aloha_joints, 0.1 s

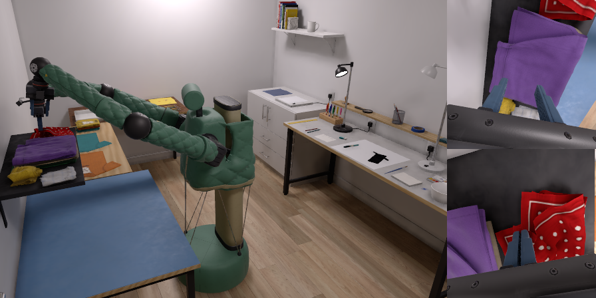R joints 118 22 -95 67 108 -101 46, 914 -80 431, 9 1 -100, 1 -100 -1, 2. L joints 124 24 -90 64 104 -106 -48, 887 138 572, 21 0 -98, -98 0 -21, 48. Torso joints 481. Base. Camera 754 1901 1065, -37 -84 -40, -91 41 0
[2.165, 0.423, -1.564, 1.122, 1.818, -1.856, -0.832, 0.44, 2.052, 0.381, -1.652, 1.170, 1.886, -1.756, 0.800, 0.02, 0.481, 0.000, 0.000, 0.000]

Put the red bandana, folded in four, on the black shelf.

[2.164, 0.425, -1.564, 1.125, 1.818, -1.855, -0.831, 0.44, 2.062, 0.421, -1.633, 1.219, 1.889, -1.713, 0.821, 0.05, 0.482, 0.000, 0.000, 0.000]
